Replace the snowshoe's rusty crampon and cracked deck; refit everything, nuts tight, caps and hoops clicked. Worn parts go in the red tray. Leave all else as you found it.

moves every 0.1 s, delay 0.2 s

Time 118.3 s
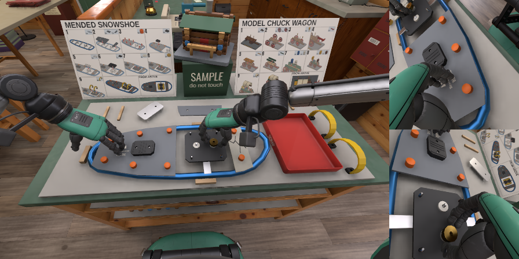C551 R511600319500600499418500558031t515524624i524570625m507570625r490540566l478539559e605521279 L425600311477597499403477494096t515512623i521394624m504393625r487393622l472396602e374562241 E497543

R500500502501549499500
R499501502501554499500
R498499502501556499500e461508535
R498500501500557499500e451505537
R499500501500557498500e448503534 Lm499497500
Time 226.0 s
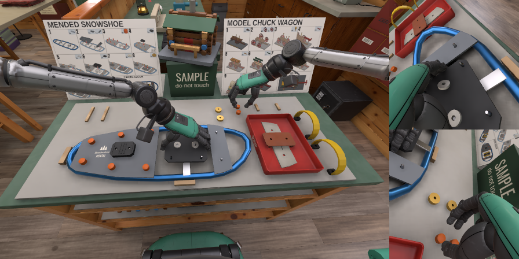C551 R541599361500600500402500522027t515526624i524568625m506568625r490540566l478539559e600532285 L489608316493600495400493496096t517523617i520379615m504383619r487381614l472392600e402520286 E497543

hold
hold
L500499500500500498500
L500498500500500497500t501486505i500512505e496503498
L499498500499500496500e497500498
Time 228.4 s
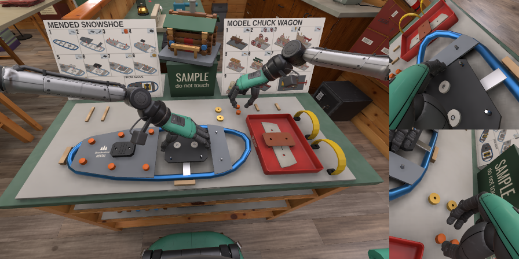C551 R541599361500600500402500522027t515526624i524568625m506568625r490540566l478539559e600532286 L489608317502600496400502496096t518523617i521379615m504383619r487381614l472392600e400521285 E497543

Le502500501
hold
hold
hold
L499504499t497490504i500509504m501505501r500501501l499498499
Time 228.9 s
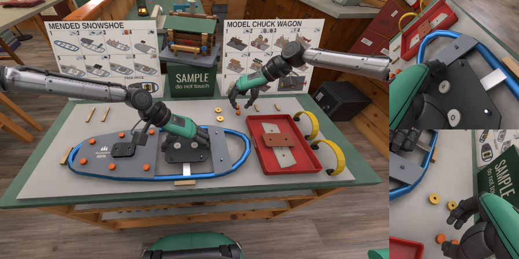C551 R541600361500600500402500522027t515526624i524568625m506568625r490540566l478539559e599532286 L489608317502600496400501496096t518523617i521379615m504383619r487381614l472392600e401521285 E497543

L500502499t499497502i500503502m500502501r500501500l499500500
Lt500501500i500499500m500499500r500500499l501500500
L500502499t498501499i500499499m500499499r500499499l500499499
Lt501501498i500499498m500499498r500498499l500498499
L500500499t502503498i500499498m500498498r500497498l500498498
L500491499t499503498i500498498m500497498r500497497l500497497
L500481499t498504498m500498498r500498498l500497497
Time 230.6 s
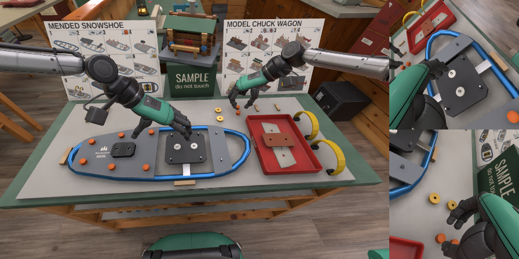C551 R541600361500600500402500522027t515526624i524568625m506568625r490540566l478539559e599532286 L467591315490599498401490496096t516528614i521378614m504377615r487377611l471381590e386511268 E497543

L446498495499500506500
L446499495500500506500t499501500
L446498495500500506500
L447497496500500506500
L452497496500500506500
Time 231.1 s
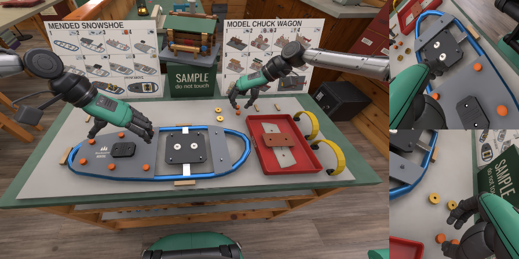C551 R541600361500600500402500522027t515526624i524568625m506568625r490540566l478539559e599532286 L440589313481598498402481495096t515528614i521378614m504377615r487377611l471381590e374516251 E497543

L460498497500500505500
L476498498499500504500
L490499499
hold
hold
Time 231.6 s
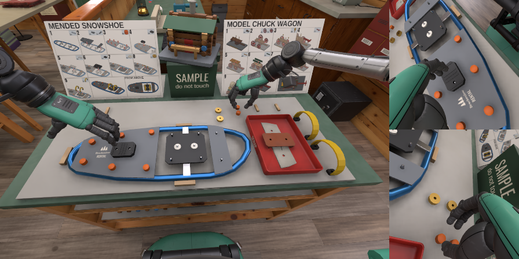C551 R541600361500600500402500522027t515526624i524568625m506568625r490540566l478539559e600532286 L421588311474596498404474495096t515529614i521378614m504377615r487377611l471381590e371520243 E497543

hold
R501499500 L500500500 B500501500
R504499500 B500504500
R507500499 B501506500
R507500499 B501508500
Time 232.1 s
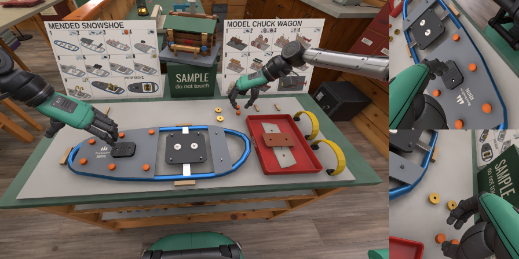C551 R541600361500600500402500522027t515526624i524568625m506568625r490540566l478539559e599532286 L420588311473596498404473496096t515529614i521378614m504377615r487377611l471381590e370520243 E497543

R508500500 B501509500
R509500500 B501510500
R509499499 B501509500
R507499499 B501508501
R505500499 B501506501
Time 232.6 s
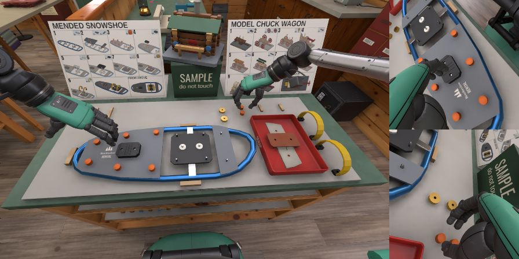C551 R546600361500600500402500522027t515526624i524568625m506568625r490540566l478539559e601533284 L420588311473596498404473495096t515529614i521378614m504377615r487377611l471381590e371520243 E497543

R502500500
hold
R501500500 B500500500
hold
hold
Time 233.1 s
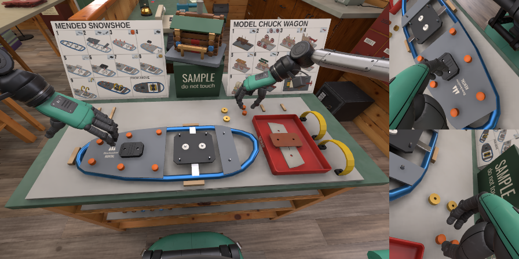C551 R547600361500600500402500522027t515526624i524568625m506568625r490540566l478539559e602533284 L420588311473596498404473495096t515529614i521378614m504377615r487377611l471381590e371520243 E497543

hold
hold
hold
hold
hold
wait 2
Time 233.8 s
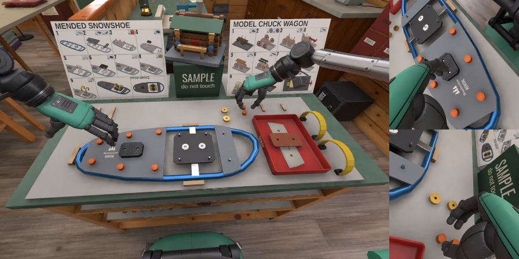C551 R547600361500600500402500522027t515526624i524568625m506568625r490540566l478539559e602533284 L420588311473596498404473495096t515529614i521378614m504377615r487377611l471381590e371520243 E497543

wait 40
R499499500 B500499500
R498499500 B500498500
B500500500
hold
hold
R499510501 L489503498
R501520502500499500500 L480506497
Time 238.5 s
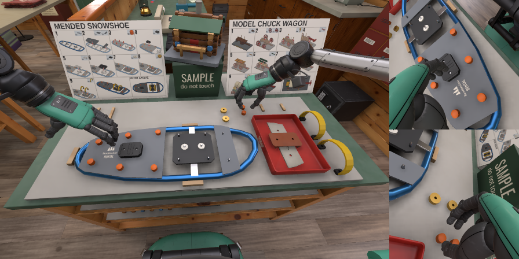C551 R547600361500600500402500522027t515526624i524568625m506568625r490540566l478539559e601533284 L420588311473596498404473495096t515529614i521378614m504377615r487377611l471381590e371520243 E497543

R502524502 L474507496501499500500
R501519501 L475507496
R500512500 L484505497
L494501499500500500500
R500500500500500500500 L500499500
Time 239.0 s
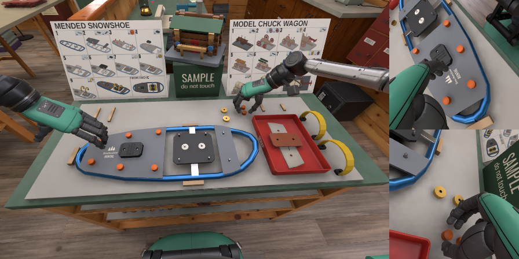C551 R547609362500600500402500521027t515526624i524568625m506568625r490540566l478539559e600538285 L410591310473596499404473494096t515529614i521378614m504377615r487377611l471381590e369526237 E497543

hold
Rt500503500i500497500m500498500
Rt500505500i500495500m500495500
Ri500495500
Rt500504500i500495500m500495500
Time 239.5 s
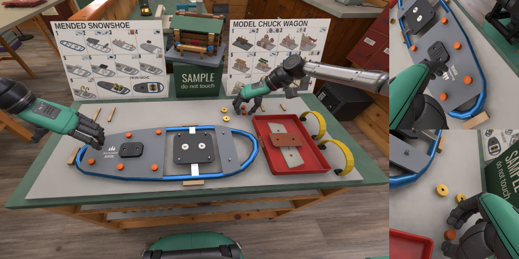C551 R547609362500600500402500521024t515527624i524566625m506567625r490540566l478539559e600538286 L410591310473596499404473494096t515529614i521378614m504377615r487377611l471381590e368526237 E497543

Rt500504500i500495500m500495500
Rt500504500i500495500m500495500
Rt500502500i500494500m500498500
Rt500499500i500494500m500501500
Rt500504499i499498499m500498499
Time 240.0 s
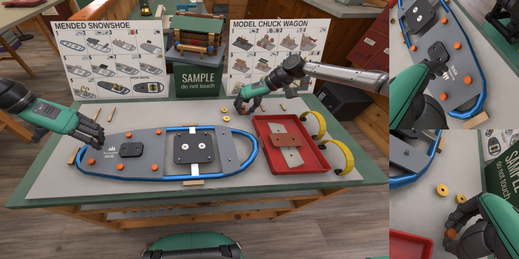C551 R547609362500600500402500521012t515532625i524559626m506560626r490540566l478539559e600538286 L410591310473596499404473494096t515529614i521378614m504377615r487377611l471381590e368526237 E497543

Rt501510497i499498498m500495498r500500498l500500499
R501498500i499499499m500496499r500500497l501500497 L500501500
R500489500i499497499 L500510500
R499479499m500496498r500500497l501501497 L501520500
R494472493500498500500m500495498r500500497e505485496 L501524500
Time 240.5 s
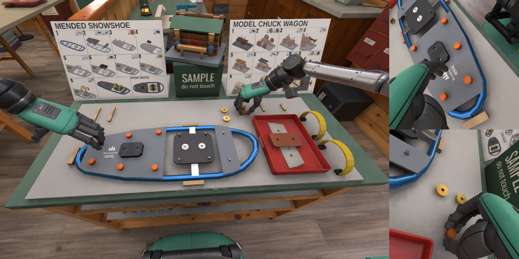C551 R547609362500600500402500521011t516533624i524558626m506560626r490540564l479539557e600537285 L410592310473596499404473494096t515529614i521378614m504377615r487377611l471381590e368526237 E497543

R487471485500497500500t500507498l500500498 L501522500
R478473475499496500500r500500497l500500498 L501518500
R472478467499496500500l500500498 L500513500
R468483462500496500500t500509498i499495498m499495498r500501497l500501498 L500508499
R466488461500496500500t500510497m499494497l500501498e508490490 Lm499499501
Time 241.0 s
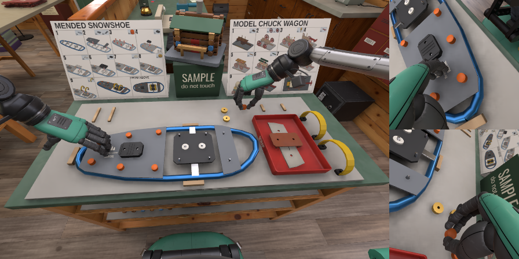C551 R540595354500600500401500516011t516533624i524558626m507560626r490540560l479540554e604530281 L410602310474597499404474494096t515529614i521378614m505378614r487377611l471381590e369526239 E497543

R465492461499495500500t501511497i499495498e504490494
R467497463499495500500r500501499l500501499 Le501500504
R475507471499496501500t500509497m500495498l500501499 L499506499m499498502
R485515482499496501500t500508498i500497499m500496499r499501499
R493512493r499501499 Lm499497502
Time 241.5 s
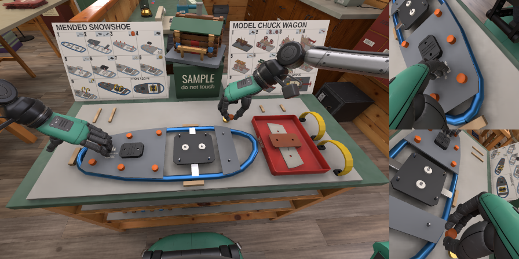C551 R524591335501600500400501509010t516534624i524557625m506559625r490541557l478542552e606527279 L411603311476597500403476494096t515529614i521378614m505379614r487377611l471381590e369527239 E497543

R497505498
Ri499497499r500501500
Lm499496501
hold
Lm499495501
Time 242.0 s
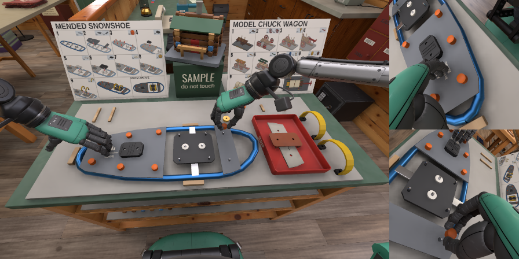C551 R521595331500600500400500506010t516533624i524557625m506560626r490543556l478542551e606528279 L411602311477597500403477494096t515529614i521378614m504379615r487377611l471381590e369527239 E497543

R500500502
R500500503 Lm498495500
Lm498494500
Lm498494499
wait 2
R501508500 Lm498493499
R502516500
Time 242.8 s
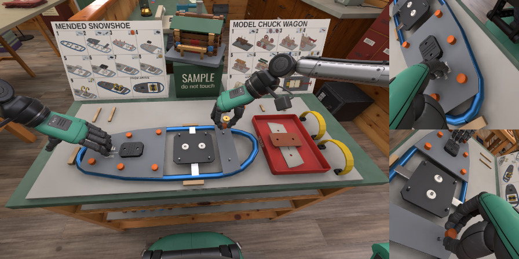C551 R521595332500600500400500506010t516533624i524557625m506560626r490543556l478542551e606529280 L410602311477597500403477494096t515529614i521378614m504379615r487377611l471381590e369527239 E497543

R502518500
R501514500 Lm498493499
R501511501
R500509501e498499502
R500506501 Lm498493499
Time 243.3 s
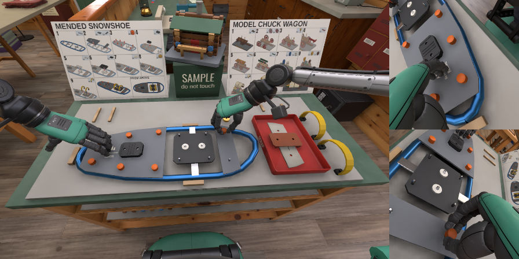C551 R522602331500600500400500506010t516533624i524557625m506560626r490543556l478542551e606531280 L410602311477597500403477494096t515529614i521378614m504378615r487377611l471381590e369527239 E497543

R500502501
Lm498494499
hold
Rt500506498i500498499m500496498
R500500501500499499500t500502500i500499500m500499500
Rt500499500i500501500m500501500 Lm499496500
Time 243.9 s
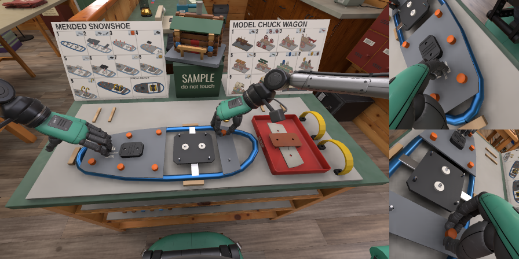C551 R521603331500600500400500506010t516533624i524557625m506560626r490543556l478542551e605531280 L410602311477597500403477494096t515529614i521378614m504376614r487377611l471381590e369527239 E497543

R500500501500498500500t500499500i500501500m500501500 Lm499497500
Rt500498500i500502500m500502500
R500500501500499500500t500498500i500503500m500503500 Lm499498501
R500500501500499500500t500495500i500507500m500506500r500499501l500499501 Lm499499501
R500498501i500507500r500498504l500500503
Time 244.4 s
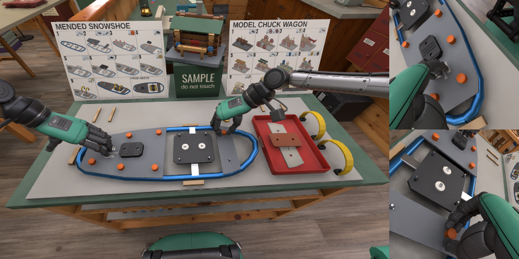C551 R522603331500600500400500504015t515531625i524559625m506562626r490543556l478542551e605531281 L410602311477597500403477494096t515529614i521378614m503375614r487377611l471381590e369527239 E497543

R500496500l500499504 Lm499500501
R499489500500501500500r500498504l501498506
R499484501500503500500r500499505 Lm500500502
R500487501l500500502 Lm500500502
Rr500501503l500500502 Lm500501502
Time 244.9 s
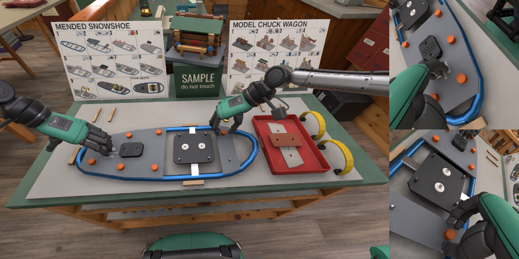C551 R521600331500600500400500504025t515527625i524567625m506567626r490540561l478540557e606530280 L411602311477597500403477494096t515529614i521378614m503376614r487377611l471381590e369527239 E497543

Rr500500502 Lm500501502
Rl501499502
Rr500500501 Lm500502503
hold
R499500500
Lm500503503
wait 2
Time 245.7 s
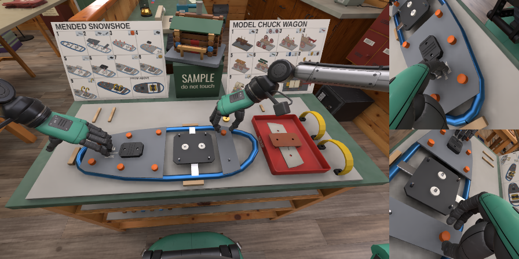C551 R521598331500600500400500505026t515527625i524567625m506567626r490540566l479539560e606529279 L411602311477597500403477494096t515529614i521378614m504376615r487377611l471381590e369527239 E497543

R504500503
R509501506499501500500 Lm500503503
R513502507 Lm500504503
R512503505
R507505503
R502506502 Lm500504503
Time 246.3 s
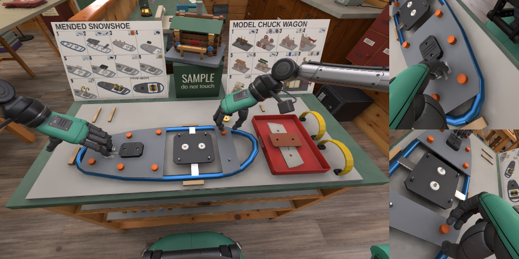C551 R526599333500600499400500506026t515527625i524567625m506567626r490540566l479539560e607530278 L411602311477597500403477494096t515529614i521378614m504376615r487377611l471381590e369527239 E497543

R500507501
R499507501
R500508500 Lm500505503
R500509500
R501509500i500502501
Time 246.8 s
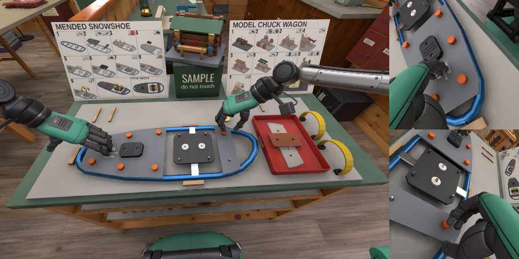C550 R526601334499600500400499506025t515527625i524565625m506567626r490540566l479539560e607532278 L411602311477597500403477494096t515529614i521378614m503376615r487377611l471381590e369527239 E497543

Ri500503501
R502503500 Lm501506503
R502497501i500504502
R501494501e500493500 L498506500498500504500
R498492500 Lm501506504
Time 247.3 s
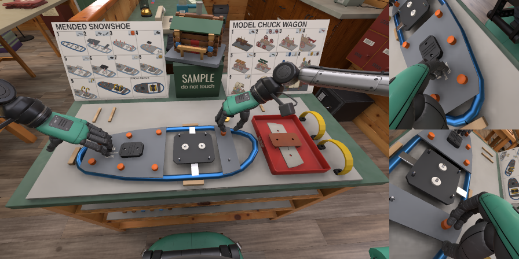C551 R527600334500600499400500506026t515527625i524568625m506567626r490540566l479539560e607532278 L411602311477597500403477494096t515529614i521378614m504377614r487377611l471381590e369527239 E497543

R493494498i500499500
R489497497i500498499
R488500496
R488501497
R492506498
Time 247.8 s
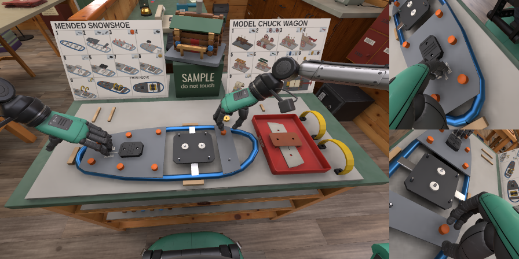C551 R523598332500600499400500506026t515527625i524567626m506567626r490540566l479539560e606529279 L411602311477597500403477494096t515529614i521378614m504377615r487377611l471381590e369527239 E497543

R496510499
R499513500 Lm500507504
R500513500
R500509500
hold
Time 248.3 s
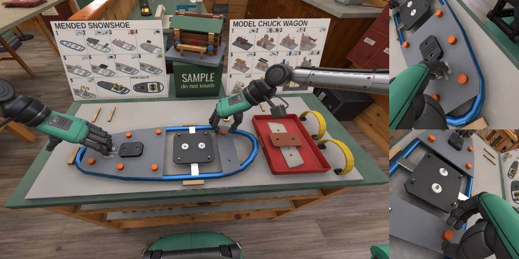C551 R521602331500600499400500506026t515526625i524567625m506567626r490540566l479539560e605531280 L411602311477597500403477494096t515529614i521378614m504377615r487377611l471381590e369527239 E497543

hold
Rt500503500i500497500m500496500
Rt500505500i500495500m500494500
Rt500505500i500495500m500494500
Rt500505500i500495500m500494500
Rt500505500i500495500m500494500 Lm500507504
